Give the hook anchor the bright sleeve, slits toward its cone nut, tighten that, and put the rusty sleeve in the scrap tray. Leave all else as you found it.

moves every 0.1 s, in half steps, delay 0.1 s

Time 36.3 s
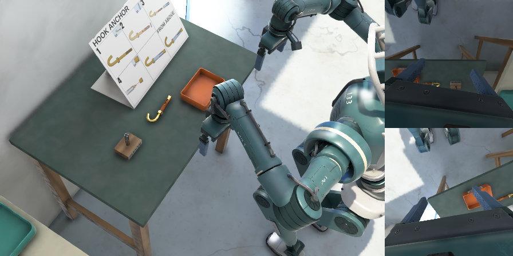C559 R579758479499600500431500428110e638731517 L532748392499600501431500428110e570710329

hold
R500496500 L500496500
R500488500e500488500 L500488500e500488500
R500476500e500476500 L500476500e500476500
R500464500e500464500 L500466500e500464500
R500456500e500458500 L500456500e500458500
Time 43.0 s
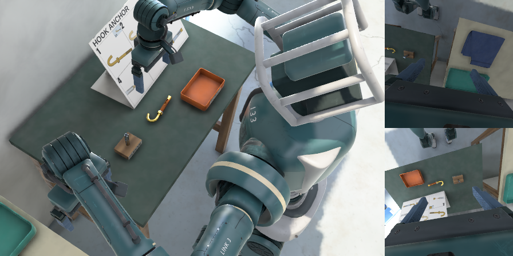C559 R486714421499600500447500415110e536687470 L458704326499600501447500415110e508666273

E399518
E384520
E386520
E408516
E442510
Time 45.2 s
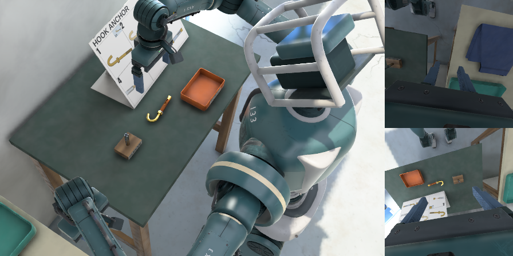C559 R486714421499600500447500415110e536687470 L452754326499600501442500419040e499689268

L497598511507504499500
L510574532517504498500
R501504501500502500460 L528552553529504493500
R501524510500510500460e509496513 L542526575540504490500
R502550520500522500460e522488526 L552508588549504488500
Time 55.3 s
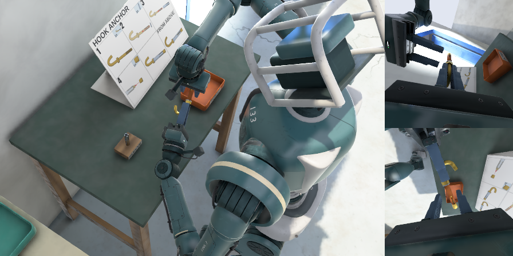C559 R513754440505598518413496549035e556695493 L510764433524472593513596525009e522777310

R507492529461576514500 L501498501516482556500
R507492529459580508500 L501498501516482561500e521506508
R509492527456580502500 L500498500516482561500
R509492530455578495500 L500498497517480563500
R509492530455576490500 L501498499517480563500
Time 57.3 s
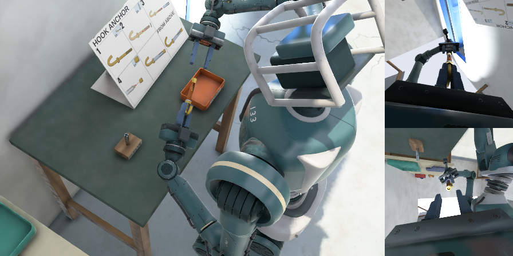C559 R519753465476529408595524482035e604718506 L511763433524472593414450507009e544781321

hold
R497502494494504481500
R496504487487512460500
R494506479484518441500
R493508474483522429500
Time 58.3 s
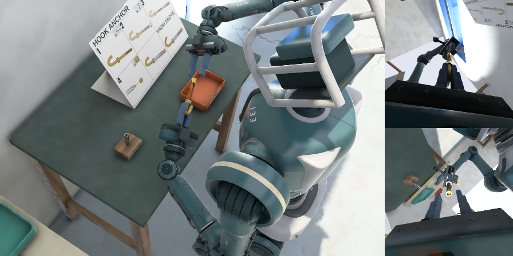C559 R516756455476529407568436463035e600715507 L511763433524472593413451507009e543781320

R495506480486516450500
R496504490493508471500
hold
R500500500
hold
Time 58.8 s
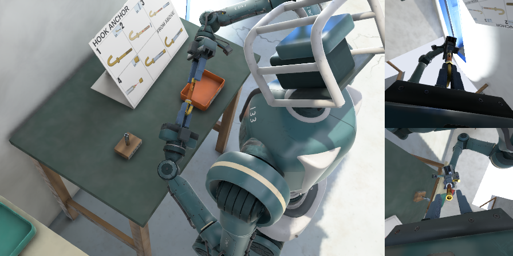C559 R515758452476529407541416464035e598714507 L511763433524472593413451507009e543781320

R501500499500500500488
R500498497
R500498497500502503466
hold
R500500500500500500500
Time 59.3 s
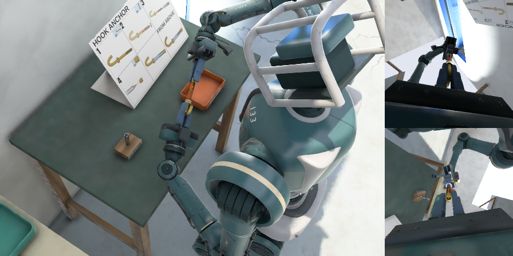C559 R515757451475529407542417463014e599714507 L512763432524472593413450507009e543781320

L500500500
R500500500501498507500 L500500500499502493500
R500500500511486544500 L500500500489512459500
R500500500522474583500 L499498501479524418500
R500500500528468604500 L497500500474532398500e464496479
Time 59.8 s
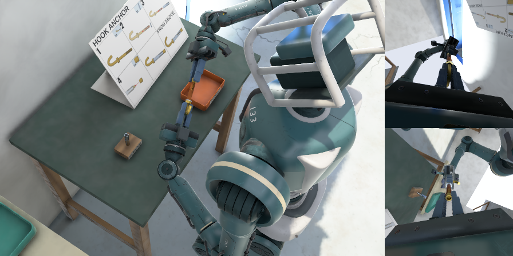C559 R515757451476529407561430463013e599715507 L511763433523472593406470515009e543781320

R500500500528468607500 L499500501473534397500
R500500500527468609500 L499500501472534396500
R500500500527466609500 L499500501472532396500
R500498500527466609500e504514496 L499502501472532396500e457490480
R500498500528468607500 L499502501473532397500
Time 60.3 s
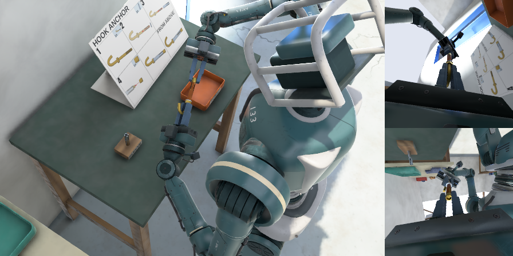C559 R515757452476529407594532486013e601722506 L511763433523472593439570537009e531779314

R500500500527468609500 L499502501472534396500
R500500500527468609500 L500504500472534396500e453488484
R500500500528466607500 L501504501472532396500
R500498500528468607500 L501504501473532397500
R500500500527468609500 L503504500472532396500e473490492
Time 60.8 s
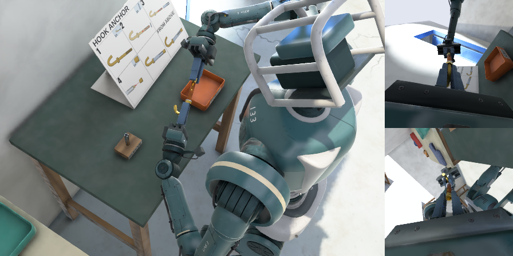C559 R516757452476529407522594524013e602727504 L511763433524471593534592520009e520776310

R500500500527466609500 L501502499473532397500e489496497
R500498500528466607500 L501502499473532397500e499500499
R500498500528468607500 L503500500472534396500e500500500
R500500500527468609500 L503500500472534396500e501500499
R500500500527466609500 L503500500472532396500e501500499
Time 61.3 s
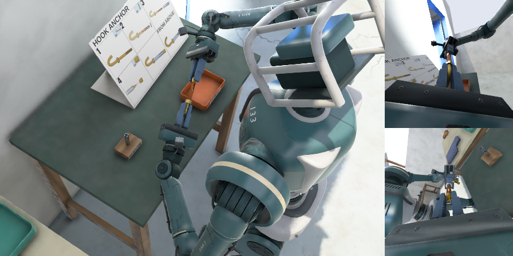C559 R516757452475529408428558537013e604732502 L511764433524472593595524482009e519776310

R499500501528466607500 L503500500472532396500e500500497
R500500500528466607500 L504500499472532396500e500498497
R500500500527466609500 L504500499472532396500e500498497
R500500500527466609500 L503498500472532396500e499498499
R500498500528468607500 L501498499472532396500e496500498
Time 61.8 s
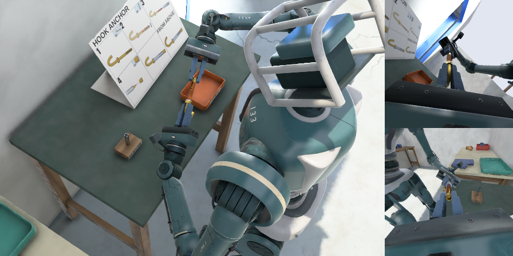C559 R516757452476529407408462512013e604739499 L512764433524472593564433463009e520776309

R500498500528468607500e500518492 L501498499473534394500e492498497
R500500500528466607500 L501498499473532394500
R499500501527468603500 L501498499474530401500
R499500501518478573500 L500498500480522431500
R500498500510488540514 L500498500490514463500
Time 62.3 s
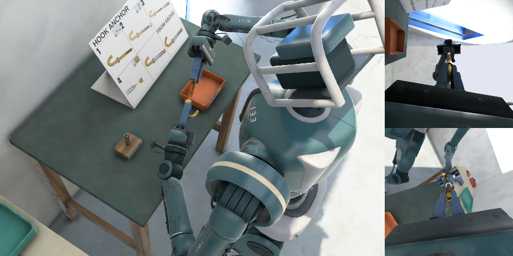C559 R516757452476529407469407479013e604743497 L512763433523471593484405475009e516774308

R500498500504496516509 L501500499496506484500
hold
L500498500500500500500
hold
hold
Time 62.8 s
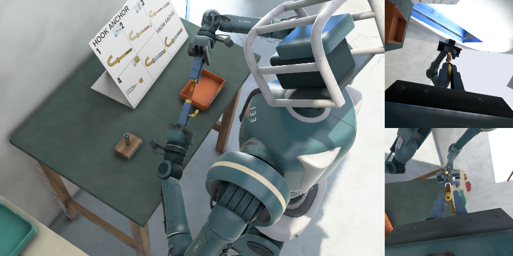C559 R516757452476529407480405476022e604745496 L512763433524472593472406479009e513773307

L500500500
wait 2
R500500500489514456500 L500500500512486546500
R500500500477528410500 L500500500523472590500
R500500500472534390500e499470517 L501502501530466609500
R500500500471534388500 L499502501530466609500
R500500500470534388500 L499502501530466609500
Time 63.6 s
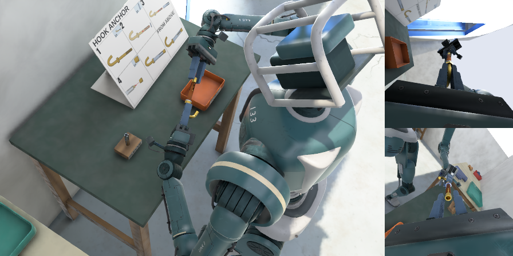C559 R515757452476529408425434499022e604739499 L512764433524472593537414464009e523777310

R500502500471534388500 L499502501529466612500
R500500500471534388500 L499500501529466612500
R500500500471534388500 L496500501529466612500e537508520
R500500500471534388500 L496500501529466612500
R500500500472534390500 L496498501528466610500
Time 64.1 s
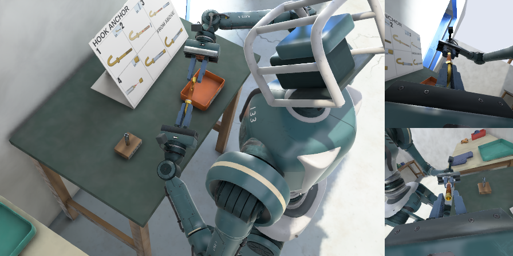C559 R515757452476529407411532533022e603734502 L511764433524472593597499475009e534780315

R500500500473534389500e497472511 L499498501528466610500
R500500500471534388500 L499496501531466610500
R500500500471534388500 L499498499531468610500
R500500500470534388500 L499498499530466612500
R500498500472534390500 L500496500529466612500
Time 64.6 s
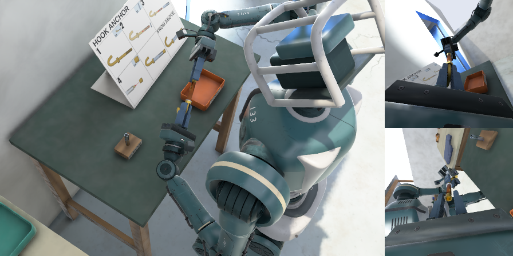C559 R515757452476528407495595530022e602728504 L511764433524471593551585513009e544781322

R500500500473534389500 L500494500530466612500
R500500500473534389500 L500496500528466610500
R500500500471534388500e493474507 L500496500528466610500
R500500500470534388500 L501498499530466612500e514500509
R499500501472534390500 L501498499529466612500e497500494
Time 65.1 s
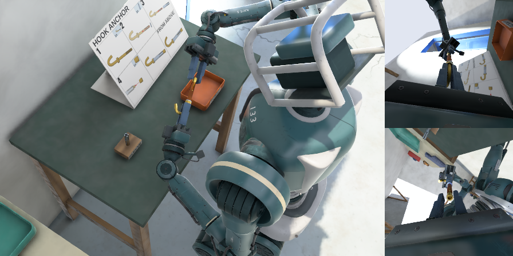C559 R515757452476529407584553494022e601722506 L511763433524472593449578537009e549781326

R500500500472534390500 L501498499529466612500
R500500500471534388500 L503498500529466612500e499500496
R500500500470534388500 L504498499530466609500e499500496
R500500500471534388500 L504500499529466612500
R500500497472532390500 L503500500530466612500e500500497
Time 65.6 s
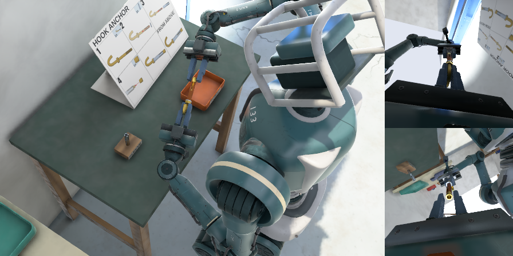C559 R515757452475529407581453464022e599717507 L511763432524472593403485520009e550781326

R500500500472532390500 L503500500530466612500
R499500501471534388500 L500502500529466612500e503500500
R500500500473532397477 L501502501527468603500
R500500500483520434500 L501500501517480566500
hold
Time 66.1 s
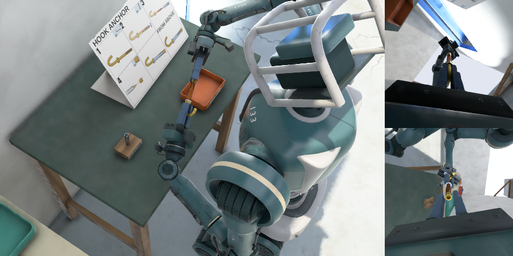C559 R515757452475529407495404472015e597712507 L512763433524472593458411484009e551781326

L500500500501498504500
R501500499504498507500 L500500500499502493500e493500493
R501500499512486546500 L499498499489514456500
R500500500522472586500 L499498499478526414500
R500500500527466606500 L497498500470532394500
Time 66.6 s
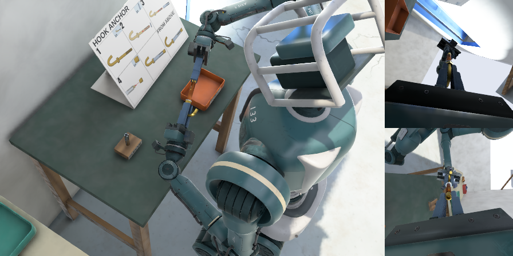C559 R515757452476529407513406467013e598714507 L512763432524472593443419490009e548781324

R500500500528466610500e509518498 L497498500472534390500
R501500501528468610500 L497498500472534390500
R501500501527468609500 L499498501473534391500
R501500501528466610500 L499498501472534390500
R500500500528466610500 L499500501472534390500e464498479
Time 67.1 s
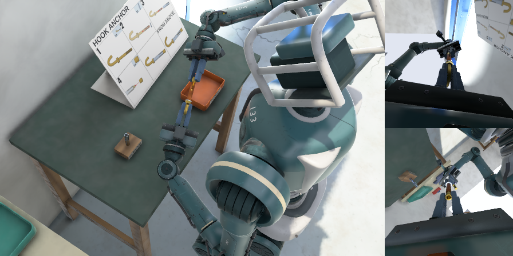C559 R515757452476529407587464466013e600718506 L511763433524472593403496524009e543781320

R500500500529466612500 L499500499472536390500
R500500500528468610500e506512497 L500500500473536391500
R499500501528468610500 L501502501473536391500
R499500501528468610500 L501502501472536390500
R499500501528468610500 L503502500472536390500e453488478
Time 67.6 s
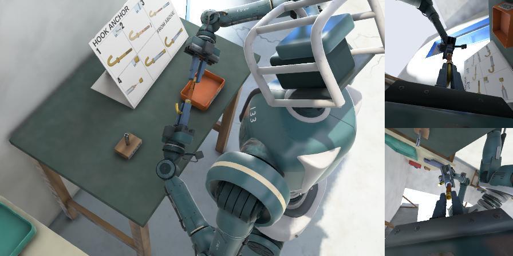C559 R516757452476529407572569503013e602724505 L510763433523472593467588535009e532779314

R500498500528466610500 L503502500472536390500
R499500499528468610500 L503502500473536391500
R499500501528468610500 L503504500470534391500
R500500500528466610500 L503502500470534391500
R499498499528466610500 L503502500470536391500e473492492
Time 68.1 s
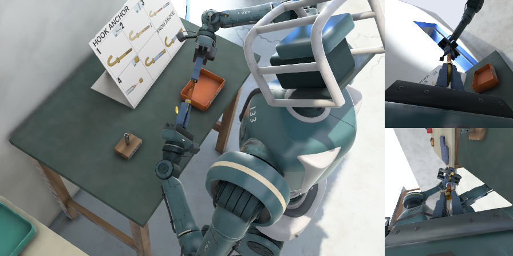C559 R516757452476529407486593533013e603729504 L511764433523471593558581511009e523777311

R499498499528466610500 L503504500470536391500e486496497
R500498500528466610500 L504504499470536391500e494498497
R500498500528466610500 L504502499470536391500e497498497
R500498500528466610500 L504502499469536393500e496496496
R500498500528466610500 L504500499469536393500e496496496
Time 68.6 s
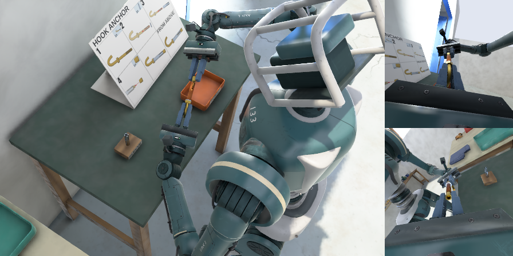C559 R516757452476529408406515529013e604736501 L511764433524470593594482470009e520776309

R500498500528466610500 L503500500470534391500e497498497
R500500500528466610500 L501498499469534390500e496498496
R500500500528466610500 L500498500469534390500e493498495
R500500500528466610500e500520489 L500498500469534390500
R500500500526468604500 L499498499472532396500
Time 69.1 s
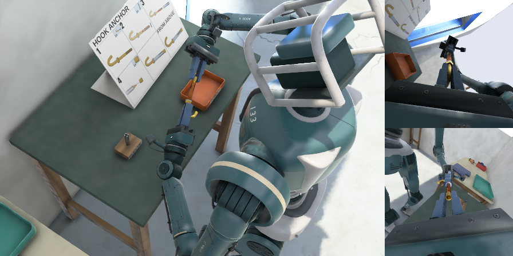C559 R516757453475529408436423493013e604742498 L512763433524471593522409466009e518775309

R500500500520476574500 L499498499480522426500
R500500500510488540514 L499500501489512461500
R503500500504496516509 L500500500494504484500
R501500499501498504500
hold
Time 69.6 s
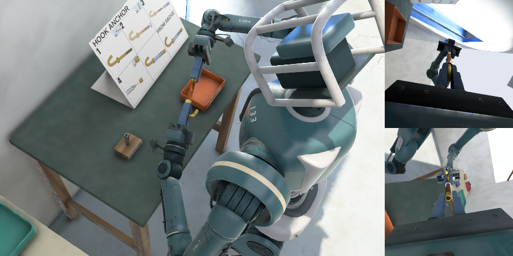C559 R516757452476528407480405476022e604744496 L512763433524472593473406479009e513773307

hold
hold
R501500501488514454500 L500500500514486544500
R500500500477528410500 L499500501526472590500
R500500500472534390500 L500502503528466610500
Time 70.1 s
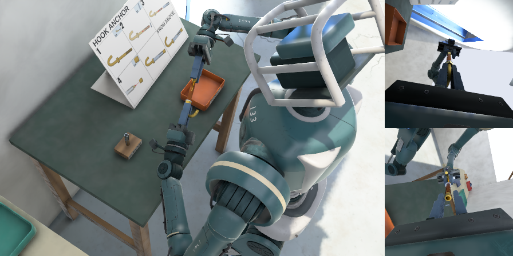C559 R516757452476529407468407480022e604744497 L512763432524472593484404475009e515773308

R500498500471534388500e499470517 L500502503528466610500
R500500500472534387500 L499502501530466612500
R500500500471534388500 L497500500531466610500
R500500500471536388500 L497500500529466612500
R500500500471534388500 L499500501528466610500
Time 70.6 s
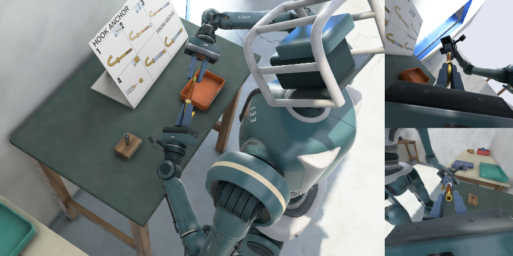C559 R516757452476529407404480518022e604737500 L511764433524471593578449464009e528778312

R500500500472534390500 L499500501530466609500
R500500500472534387500 L496498501530466612500
R500498500472534387500e497472511 L497498500529466612500
R500498500471534388500 L497496500529466612500
R500500500472534390500 L497498500530466612500
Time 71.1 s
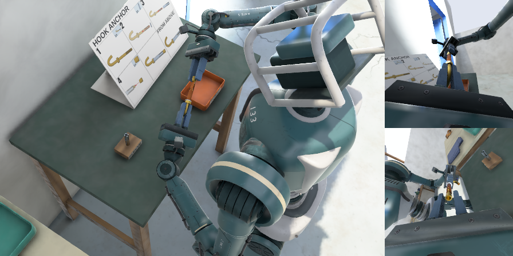C559 R516757452476529407454581537022e603729503 L511764433524472593582558497009e541781319

R500500500471534388500 L499496501529466612500
R500500500471534388500 L500496500529466612500
R500500500470534388500 L500496500530466612500
R500500500472534387500 L500496500529466612500
R500500500473534389500e495472507 L500496500528466610500
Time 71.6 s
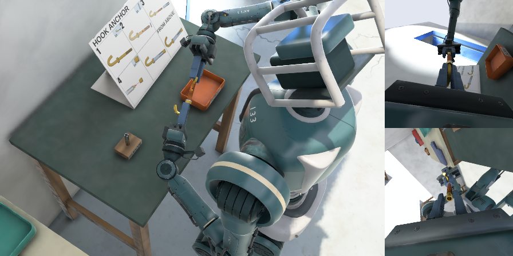C559 R516757452476528407555583511022e602725505 L511763433524472593489594532009e548781325

R500500500473534389500 L501498499529466612500e506498503
R500500500472534390500 L503498497529466612500e496500493
R500500500471534388500 L501500499529466612500
R500498500470534388500 L503498500530466612500e503500500
R500500500471534388500 L503498500529466612500e499498496
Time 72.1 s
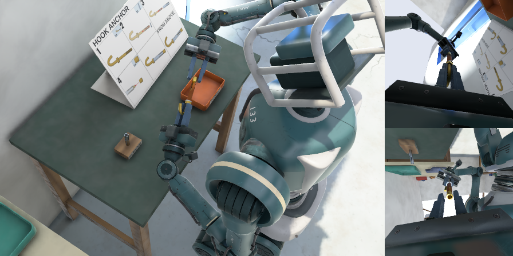C559 R515757452476529407597504476022e601720506 L511763433524472593413537534009e549781326

R500500500471534388500 L503500497529466612500
R500500500470534388500 L503500500530466612500e500500494
R500500500472534387500 L503500500529466612500
R501498499472532390500 L501500499529466612500e503500500
R500498500473530397477 L503500500527468603500
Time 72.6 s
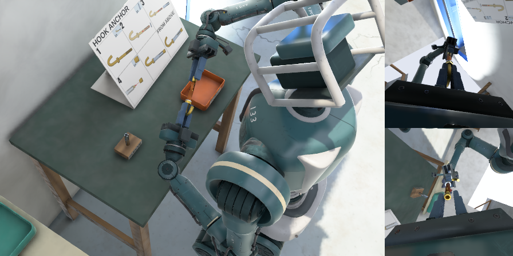C559 R515757453476529407531412464022e598713507 L512763432524472593429430497009e550781325

R500500500483520434500 L501502501517480566500
R500500500493508474500 L500500500507492526500
hold
R500498500502498509500 L499500501497500494500
R500500500512486546500 L499500501490510463500e488500490
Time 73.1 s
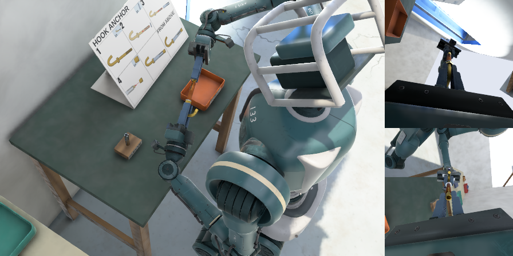C559 R516757453476529407490404473013e598712507 L512763432524471593463409482009e551781326

R500500500522474586500 L499500501481520433500
R501500499527466606500 L499500499476526418500
R501498499528466610500 L500498500476526416500
R500500500528466610500e506518497 L499500501476526416500
R500500500528466610500 L499500501478526414500
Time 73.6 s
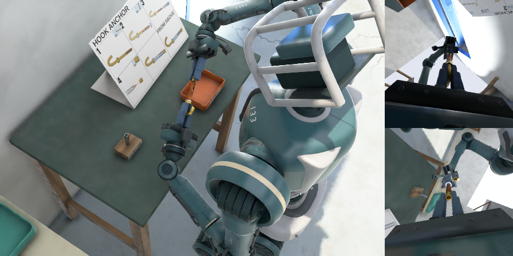C559 R516757453476529407568437463013e600717507 L512763432524471593414449506009e546781322

R499500499528466610500 L497500500476526416500
R500500500527466611500 L499498501476526416500
R500500500528468610500 L499500501476526416500
R500500500530468612500e507516496 L499500501478528414500
R500500500528466610500 L499500501478528414500
